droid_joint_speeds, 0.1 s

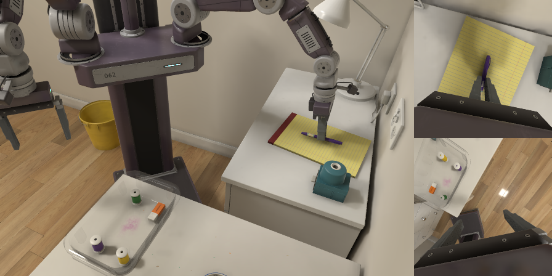R joints 21 25 110 0 45 -21, 389 -315 205, 0 0 -100, 0 -100 0, 110. L joints 41 66 71 -1 32 4, 449 526 35, 13 12 -98, 70 -71 1, 11. Torso joints 687. Camera 1117 -138 728, -72 27 -64, 34 94 1

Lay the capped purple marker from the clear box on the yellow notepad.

[0.00, 0.00, 0.00, 0.00, 0.00, 0.00, 0.00, -0.01, 0.02, 0.00, -0.01, -0.01, 0.01, 0.92, 0.000]
